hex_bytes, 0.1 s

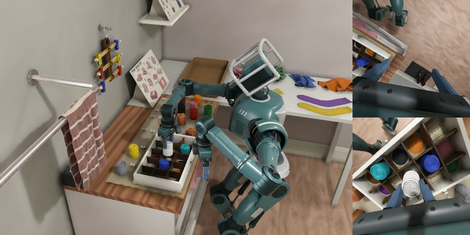R -39 1068 1401, 0 100 0, -62 0 -79, 41. L 114 919 1055, 1 100 1, 9 1 -100, 110. Base. Camera 1210, 0 54 84, 100 0 0

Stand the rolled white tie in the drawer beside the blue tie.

80A8038A2803800810A09800800800800800800000800800800
